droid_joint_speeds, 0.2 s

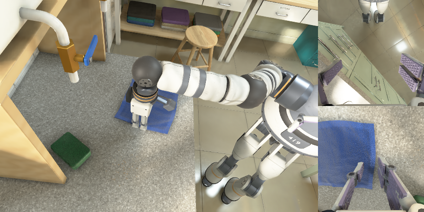R joints 136 -3 -80 55 60 -99 11, 472 -434 46, -8 -4 -100, 89 44 -8, 33. L joints 158 7 95 83 -43 -104 84, 280 -25 178, 0 0 -100, 0 100 0, 120. Torso joints 389. Camera 754 -221 613, -51 -30 -81, -65 74 14

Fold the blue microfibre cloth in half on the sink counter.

[-0.04, -0.01, 0.03, 0.05, 0.02, 0.06, -0.01, 0.73, 0.00, -0.01, 0.00, -0.01, 0.00, 0.00, 0.00, 0.00, 0.000]
